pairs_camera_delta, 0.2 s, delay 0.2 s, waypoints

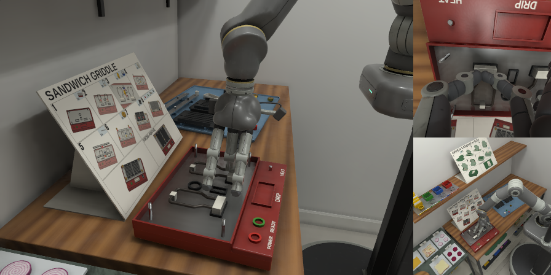R 63 62 753, -4 91 41, -29 38 -88, 0, tips 0 -12 170, 30 116 164, 0 7 173, -30 117 164. Base. Camera 1301, 3 -91 -42

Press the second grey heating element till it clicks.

position x=-2 y=+19 z=+2 rotation rx=-1.3 ry=-0.3 rz=+0.5 grip=+23 thumb thumb_x=+0 thumb_y=-14 thumb_z=+9 index index_x=+0 index_y=+8 index_z=-7 middle middle_x=+0 middle_y=+14 middle_z=+5 ring ring_x=+0 ring_y=+8 ring_z=-7 | base forward=+0 left=+0 turn_left=+0.0
